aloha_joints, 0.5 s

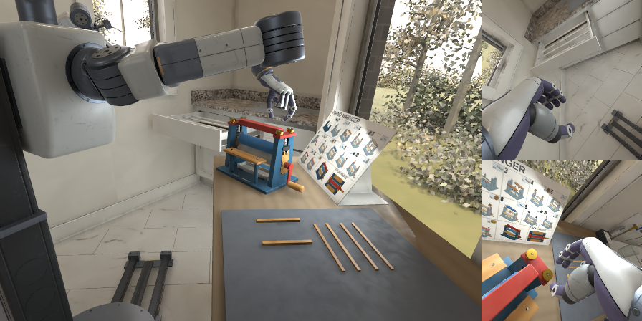R joints 118 59 -114 101 73 -109 122, 522 -425 1108, 0 0 -100, 3 -100 0, 37, tips 15 21 124, 24 72 125, 6 73 125, -10 40 66, -21 39 59. L joints 93 73 -57 119 77 -100 51, 471 350 1219, 0 0 -100, -98 -20 0, 42, tips 15 -18 125, 21 -75 125, 4 -76 125, -12 -76 122, -27 -78 109. Torso joints 729. Base. Camera -301 -707 1258, 83 43 -35, 47 -88 4
[1.631, 1.278, -0.999, 2.079, 1.350, -1.747, 0.896, 0.44, 0.015, -0.018, 0.125, 0.021, -0.075, 0.125, 0.004, -0.076, 0.125, -0.012, -0.076, 0.122, -0.027, -0.078, 0.109, 2.062, 1.025, -1.998, 1.761, 1.281, -1.905, 2.134, 0.38, 0.015, 0.021, 0.124, 0.024, 0.072, 0.125, 0.006, 0.073, 0.125, -0.010, 0.040, 0.066, -0.021, 0.039, 0.059, 0.729, 0.000, 0.000, 0.000]

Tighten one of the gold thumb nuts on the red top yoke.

[1.632, 1.278, -0.999, 2.079, 1.350, -1.747, 0.896, 0.44, 0.016, -0.018, 0.124, 0.021, -0.075, 0.126, 0.004, -0.076, 0.125, -0.012, -0.076, 0.122, -0.027, -0.078, 0.109, 2.173, 1.122, -1.978, 1.944, 1.232, -1.821, 1.834, 0.38, 0.015, 0.020, 0.124, 0.024, 0.072, 0.125, 0.006, 0.073, 0.125, -0.010, 0.040, 0.066, -0.021, 0.039, 0.060, 0.728, 0.000, 0.000, 0.000]
